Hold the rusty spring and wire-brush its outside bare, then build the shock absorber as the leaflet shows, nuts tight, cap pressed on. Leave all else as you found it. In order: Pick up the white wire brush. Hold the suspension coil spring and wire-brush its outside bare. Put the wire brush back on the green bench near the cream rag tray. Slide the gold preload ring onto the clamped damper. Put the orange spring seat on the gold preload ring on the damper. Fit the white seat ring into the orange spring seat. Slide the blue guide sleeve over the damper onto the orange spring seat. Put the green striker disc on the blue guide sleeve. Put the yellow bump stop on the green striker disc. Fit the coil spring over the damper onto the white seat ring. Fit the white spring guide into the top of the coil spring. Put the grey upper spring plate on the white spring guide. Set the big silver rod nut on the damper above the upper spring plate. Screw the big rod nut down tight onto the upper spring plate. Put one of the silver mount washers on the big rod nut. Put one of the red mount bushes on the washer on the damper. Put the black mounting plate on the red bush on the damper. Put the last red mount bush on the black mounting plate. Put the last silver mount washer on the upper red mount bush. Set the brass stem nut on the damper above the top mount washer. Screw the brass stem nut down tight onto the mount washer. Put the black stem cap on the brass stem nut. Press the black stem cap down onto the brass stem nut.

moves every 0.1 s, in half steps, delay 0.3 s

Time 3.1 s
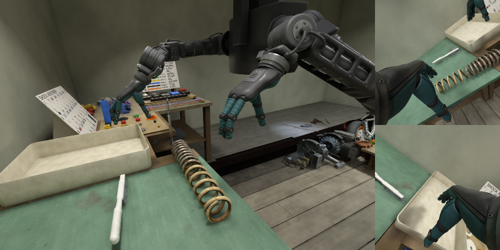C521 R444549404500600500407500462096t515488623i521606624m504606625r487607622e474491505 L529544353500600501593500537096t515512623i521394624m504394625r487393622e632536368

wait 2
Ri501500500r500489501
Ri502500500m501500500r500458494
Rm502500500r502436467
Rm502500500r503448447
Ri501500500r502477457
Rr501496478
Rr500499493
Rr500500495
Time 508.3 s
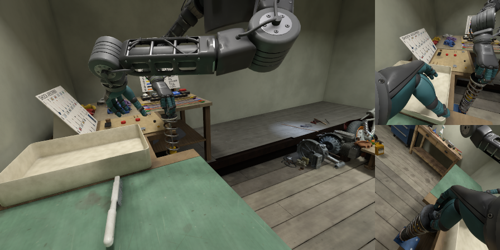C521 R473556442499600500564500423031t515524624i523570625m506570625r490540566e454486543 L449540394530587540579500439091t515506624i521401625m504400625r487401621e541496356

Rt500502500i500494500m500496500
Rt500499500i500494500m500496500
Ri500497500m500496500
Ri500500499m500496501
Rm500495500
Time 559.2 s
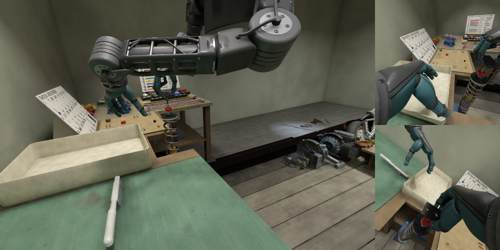C521 R473536442500600500407500462033t515522624i524570625m506571625r490543556e498514540 L449540394530587540579500439091t515506624i521401625m504400625r487401621e541496356

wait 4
R497504500
R496508499
R499512499
R500512500
R500510500
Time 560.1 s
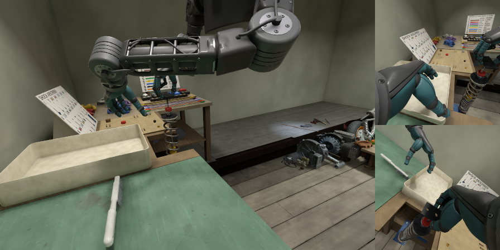C521 R472537442500600500408500462033t515522624i524570625m506571625r490543556e498514540 L449540394530587540579500439091t515506624i521401625m504400625r487401621e541496356

R500508500
R500506500
hold
hold
hold
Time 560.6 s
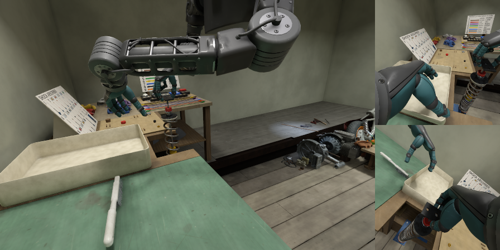C521 R472540442500600500408500462033t515522624i524570625m506571625r490543556e498514541 L449540394530587540579500439091t515506624i521401625m504400625r487401621e541496356

R500510500
R500524500
R500536500e499498507
R500540500
R500532500
R503522500
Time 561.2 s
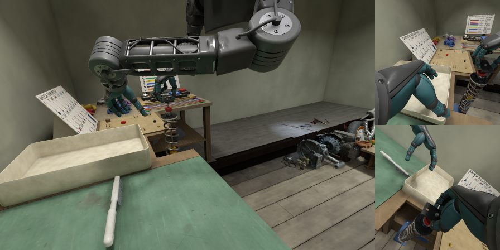C521 R472542442500600500408500462033t515522624i524570625m506571625r490543556e499514541 L449540394530587540579500439091t515506624i521401625m504400625r487401621e541496356

R500512500
hold
hold
hold
Rt501508499i500496499m500496499
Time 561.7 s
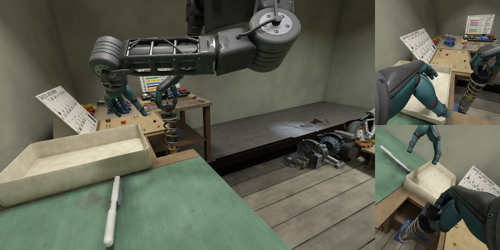C521 R472550442500600500407500462033t515522624i524570625m506570625r490543556e499513543 L449540394530587540579500439091t515506624i521401625m504400625r487401621e541496356

Rt500503500i500499500m500499500
Rt500499500i500501500m500501500
Rt500497500i500504500m500503500
Rt500495500i500505500m500505500
Rt500492500i500508500m500509500r500498504
Rt500495500m500507500r500497506
Rm500504500r500497507
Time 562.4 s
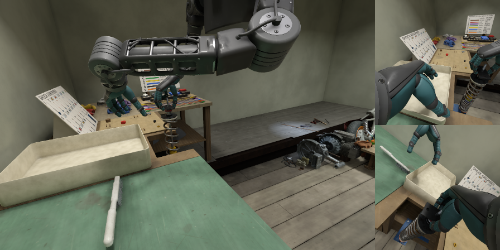C521 R472550442500600500408500462038t515519624i524573625m506573625r490543556e499513543 L449540394530587540579500439091t515506624i521401625m504400625r487401621e541496356

Rr500499506
hold
R500498500r500501503
R500486500
R500468500
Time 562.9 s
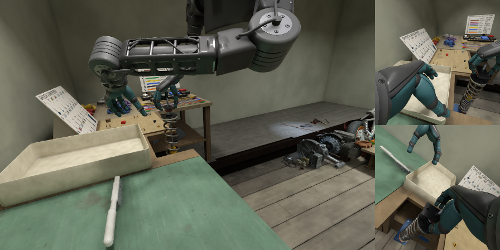C521 R472550442500600500408500462051t515513624i524580625m506580625r490539564e499513543 L449540394530587540579500439091t515506624i521401625m504400625r487401621e541496356

R500442500
R497428503t500501500
R477442520t501505500i500497500m500497500r500500499e479494504
R454472539t500503500i500498500r500499500e473484532
R431508561t500504500i500498500r500500499e475474563
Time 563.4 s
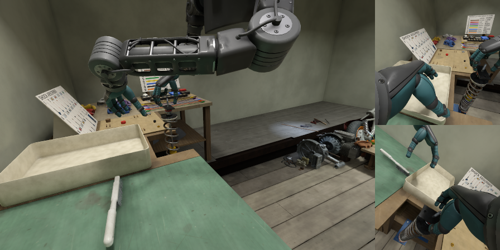C521 R472541442500600500408500462051t515513624i524580625m506580625r490540566e498514541 L449540394530587540579500439091t515506624i521401625m504400625r487401621e541496356

R420534573t499500500r500500501e479462582
R414544578t500499500e479456585
R411546578t500499500e482452579
R411546578e482450571
R411544578500502500500e482450562
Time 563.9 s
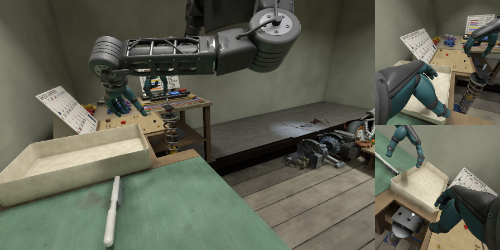C521 R456540456500600500408500462045t515517624i524577625m506577625r490540566e492506558 L449540394530587540579500439091t515506624i521401625m504400625r487401621e541496356

R411546578
R411546578
R411544578
R413544577
R413544577
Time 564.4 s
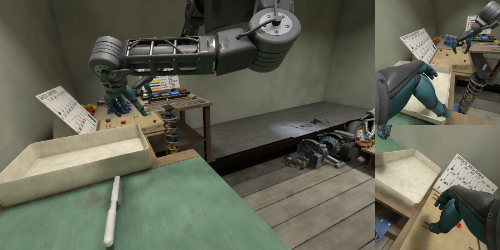C521 R432552478500600500407500462046t515516624i524577625m506577625r490540566e487493573 L449540394530587540579500439091t515506624i521401625m504400625r487401621e541496356

R411544578
R413544580
R413544577e472484497
R420542573
R429536564
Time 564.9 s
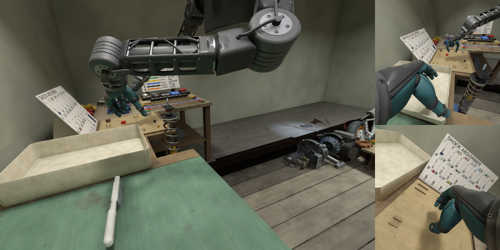C521 R408564499500600500407500462046t515516624i524577625m506577625r490540566e482486577 L449540394530587540579500439091t515506624i521401625m504400625r487401621e541496356

R450526546
R467516527
R486508511
hold
R501500501
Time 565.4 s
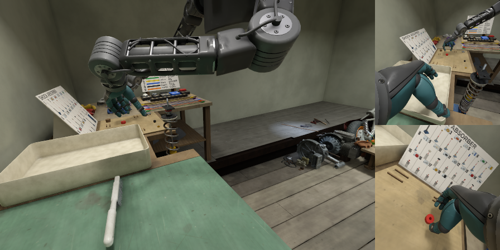C521 R390574515500600500407500462046t515516624i524577625m506577625r490540566e476485574 L449540394530587540579500439091t515506624i521401625m504400625r487401621e541496356

hold
R500502500
R501514496
R503528492
R503540489
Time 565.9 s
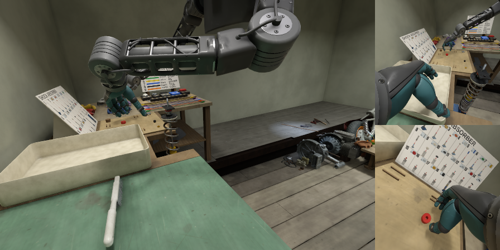C521 R389574516500600500407500462046t515516624i524577625m506577625r490540566e476485574 L449540394530587540579500439091t515506624i521401625m504400625r487401621e541496356

R503544489
R503540494
R501530499
R499516501
hold
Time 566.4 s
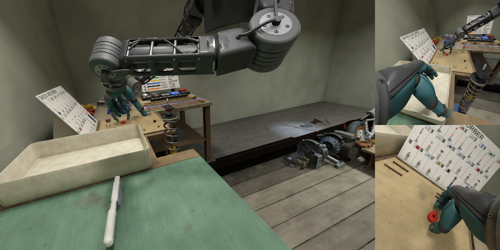C521 R390584514500600500407500462046t515516624i524577625m506577625r490540566e476490569 L449540394530587540579500439091t515506624i521401625m504400625r487401621e541496356

R500500500
Rt500505500i500495500m500495500
hold
Rt500505500i500495500m500495500
Rt500504500i500495500m500495500
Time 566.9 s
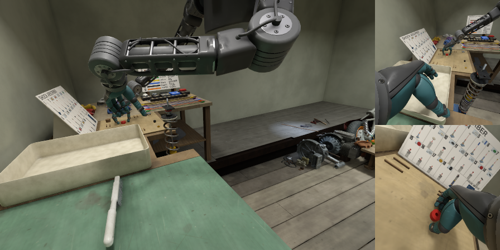C521 R390586514500600500407500462044t515517624i524576625m506576625r490540566e476491567 L449540394530587540579500439091t515506624i521401625m504400625r487401621e541496356

Rt500504500i500495500m500495500
Rt500504500i500495500m500495500
Rt500505500i500495500m500495500
Rt500505500i500495500m500495500
Rt500505500i500495500m500495500
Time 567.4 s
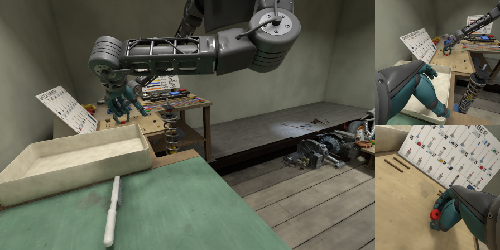C521 R390586514500600500407500462029t515524625i524568625m506568625r490540566e476491567 L449540394530587540579500439091t515506624i521401625m504400625r487401621e541496356

Rt500501500i500499500m500499500
Rt500506498i499498499m500498498r500500499
Rt501511497i499497499m500496498r500500497
R500498500t501514496i499495498m500494497
R500486500t501512497i499494498r500500497
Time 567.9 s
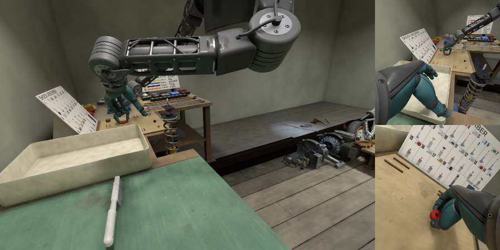C521 R390586514500600500407500462024t515526625i524564626m506565626r490540566e476491567 L449540394530587540579500439091t515506624i521401625m504400625r487401621e541496356

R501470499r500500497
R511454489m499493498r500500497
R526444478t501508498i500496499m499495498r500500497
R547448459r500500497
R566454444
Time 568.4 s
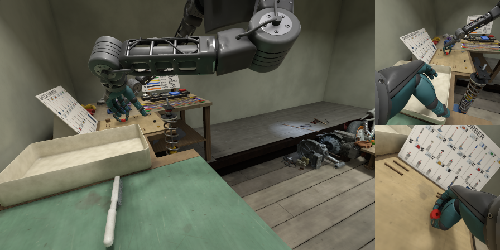C521 R391580513500600500407500462022t515527624i524564625m506565625r490540561e477489571 L449540394530587540579500439091t515506624i521401625m504400625r487401621e541496356

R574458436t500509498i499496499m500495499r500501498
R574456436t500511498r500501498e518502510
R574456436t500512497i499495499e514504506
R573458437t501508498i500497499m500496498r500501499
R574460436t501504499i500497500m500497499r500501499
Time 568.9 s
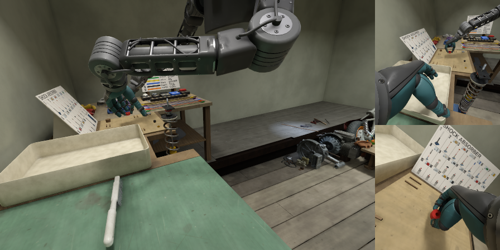C521 R407567499500600500407500463015t515531623i523561624m506562625r490541558e483488576 L450540394530587540579500439091t515506624i521401625m504400625r487401621e541496356

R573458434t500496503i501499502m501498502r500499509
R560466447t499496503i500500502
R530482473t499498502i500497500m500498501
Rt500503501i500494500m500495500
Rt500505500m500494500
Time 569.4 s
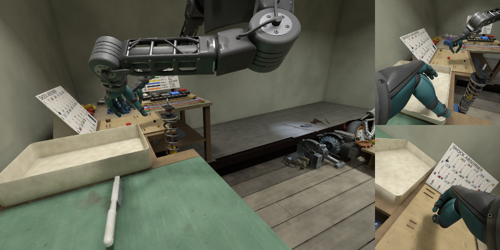C521 R426556482500600500407500463008t515535624i524559626m507558625r490540563e487493574 L450540394530587540579500439091t515506624i521401625m504400625r487401621e541496356

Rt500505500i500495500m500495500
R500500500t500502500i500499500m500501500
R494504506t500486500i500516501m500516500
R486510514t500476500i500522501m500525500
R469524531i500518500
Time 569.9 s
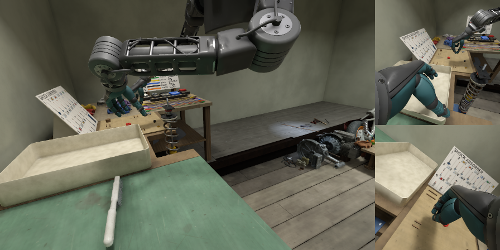C521 R427555482500600500407500463000t515540625i524552626m506552625r490541566e487493573 L449540394530587540579500439091t515506624i521401625m504400625r487401621e541497356

R451536548i500513499
R437548562i500506499
R430554569
R430552569
R436546563
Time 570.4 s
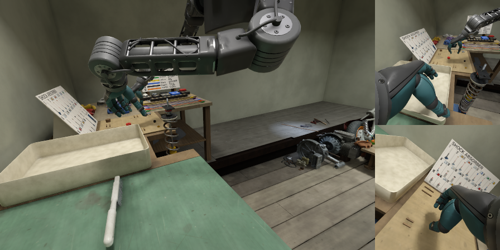C521 R417563491500600500407500462044t515517625i524576626m506577625r490541566e486490576 L449540394530587540579500439091t515506624i521401625m504400625r487401621e541497356

R453536549
R471522531
R486512514
hold
hold
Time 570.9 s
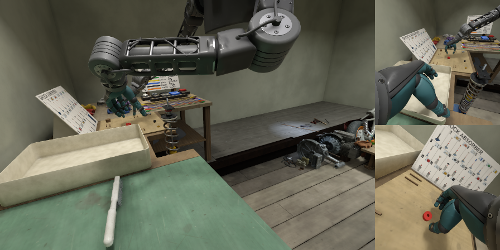C521 R403574506500600500407500462046t515516625i524577626m506577625r490541566e482489575 L449540394530587540579500439091t515506624i521401625m504400625r487401621e541497356

R501500501
hold
R500504497
R499512490
R500524483
R500532477
